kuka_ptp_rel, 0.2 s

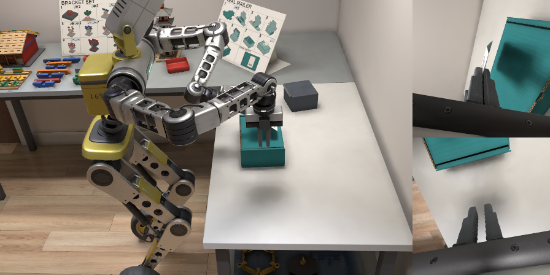R joints 100 48 -94 89 96 -93 -48, 492 -253 161, 0 0 -100, 100 -1 0, 12. L joints 97 -4 -107 107 31 -99 25, 456 -86 173, 91 -1 -41, -41 0 -91, 0. Torso joints 315. Base. Camera 421 -1426 1017, -8 81 -58, 100 4 -8

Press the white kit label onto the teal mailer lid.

R: PTP_REL {A1 -1.28, A2 -4.60, A3 0.43, A4 -1.52, A5 -0.45, A6 0.83, A7 3.06}
L: PTP_REL {A1 -2.27, A2 -1.15, A3 -2.18, A4 -1.34, A5 -2.07, A6 0.27, A7 1.43}
